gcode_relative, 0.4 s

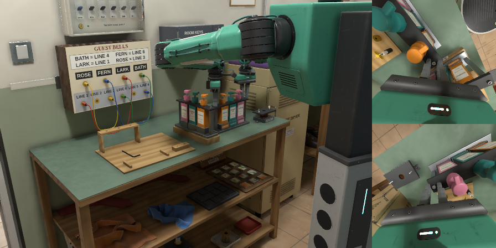R 704 -95 153, 0 0 -100, -6 100 0, 18. L 628 117 154, 0 -1 -100, -88 47 0, 17. Base. Camera -809 821 594, 88 -33 -32, -36 -93 -2

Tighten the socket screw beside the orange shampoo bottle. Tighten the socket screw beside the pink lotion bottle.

T1 G91 G1 X-0.3 Y0.1 Z0.1 A0.1 B0.0 C10.6 S0.0
T2 G91 G1 X0.4 Y-0.3 Z0.1 A0.0 B0.2 C48.7 S16.7
